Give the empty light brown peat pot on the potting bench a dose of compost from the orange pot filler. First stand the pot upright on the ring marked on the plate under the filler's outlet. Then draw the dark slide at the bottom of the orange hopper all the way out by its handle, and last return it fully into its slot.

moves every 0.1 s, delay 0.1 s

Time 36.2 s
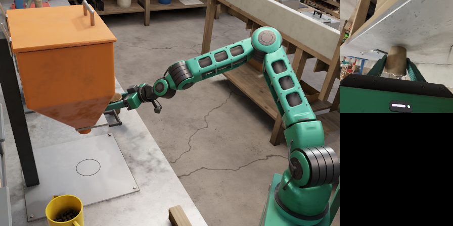C533 R448694551417549528468500405068e600613541

R501489498
R501494499500500501496
hold
hold
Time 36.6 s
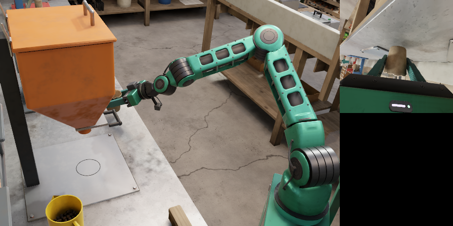C533 R448691551417548528467500405067e601612541

hold
hold
R501499500
hold
hold
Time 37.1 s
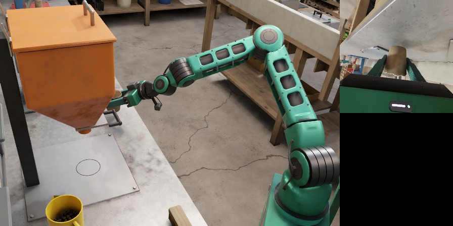C533 R448691551417548528468500405067e601612541

hold
R501497495500499500500
R501495488
R501493477500498500500
R501491466500497500500
